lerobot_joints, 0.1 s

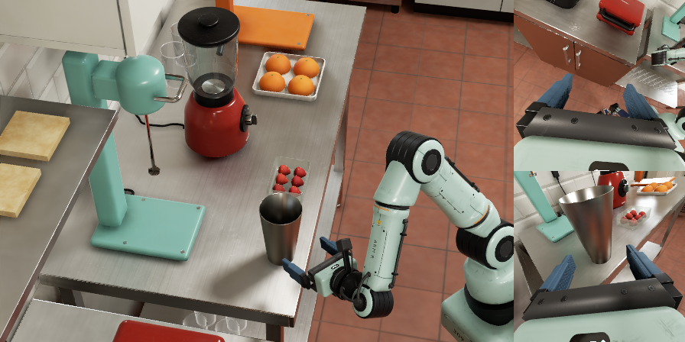R joints -3 16 5 128 -90 96 -29, 286 -370 82, 5 -96 -29, -100 -5 0, 94. L joints 2 -38 -5 113 18 63 130, 231 230 289, 59 -46 -66, -55 -83 10, 94. Torso joints 286. Camera 991 599 1545, -36 -60 -71, -84 54 -2
{"right_j1.pos": -3.4, "right_j2.pos": 16.4, "right_j3.pos": 5.4, "right_j4.pos": 128.2, "right_j5.pos": -90.3, "right_j6.pos": 96.2, "right_j7.pos": -28.9, "right_grip.pos": 100, "left_j1.pos": 2.2, "left_j2.pos": -37.7, "left_j3.pos": -4.5, "left_j4.pos": 113.3, "left_j5.pos": 17.8, "left_j6.pos": 63.0, "left_j7.pos": 129.6, "left_grip.pos": 100, "t1.pos": 286.2}

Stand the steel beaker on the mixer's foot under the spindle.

{"right_j1.pos": -2.7, "right_j2.pos": 16.2, "right_j3.pos": 4.9, "right_j4.pos": 128.1, "right_j5.pos": -91.2, "right_j6.pos": 95.3, "right_j7.pos": -29.2, "right_grip.pos": 100, "left_j1.pos": 2.2, "left_j2.pos": -37.8, "left_j3.pos": -4.5, "left_j4.pos": 113.3, "left_j5.pos": 17.8, "left_j6.pos": 63.0, "left_j7.pos": 129.6, "left_grip.pos": 100, "t1.pos": 286.2}
